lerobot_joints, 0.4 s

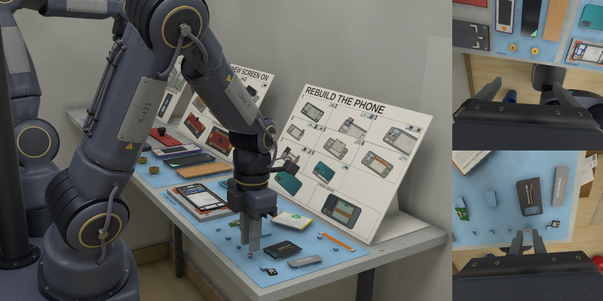R joints -2 17 -1 121 -28 45 25, 369 -226 37, 0 0 -100, -6 -100 0, 20. L joints -5 -3 -11 96 -21 85 -5, 355 345 241, 0 0 -100, 0 -100 0, 110. Torso joints 508. Base. Camera -146 -949 515, 51 80 -31, 85 -53 0
{"right_j1.pos": -1.9, "right_j2.pos": 17.5, "right_j3.pos": -1.3, "right_j4.pos": 121.4, "right_j5.pos": -28.2, "right_j6.pos": 44.8, "right_j7.pos": 24.8, "right_grip.pos": 18, "left_j1.pos": -5.1, "left_j2.pos": -2.6, "left_j3.pos": -11.5, "left_j4.pos": 95.9, "left_j5.pos": -20.5, "left_j6.pos": 84.8, "left_j7.pos": -4.8, "left_grip.pos": 100, "t1.pos": 507.6, "forward.pos": 0.0, "left.pos": 0.0, "turn_left.pos": 0.0}

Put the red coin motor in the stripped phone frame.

{"right_j1.pos": -1.6, "right_j2.pos": 20.1, "right_j3.pos": -2.1, "right_j4.pos": 122.1, "right_j5.pos": -29.6, "right_j6.pos": 41.5, "right_j7.pos": 25.9, "right_grip.pos": 18, "left_j1.pos": -5.1, "left_j2.pos": -2.7, "left_j3.pos": -11.5, "left_j4.pos": 95.9, "left_j5.pos": -20.5, "left_j6.pos": 84.8, "left_j7.pos": -4.9, "left_grip.pos": 100, "t1.pos": 507.7, "forward.pos": 0.1, "left.pos": 0.2, "turn_left.pos": 0.0}
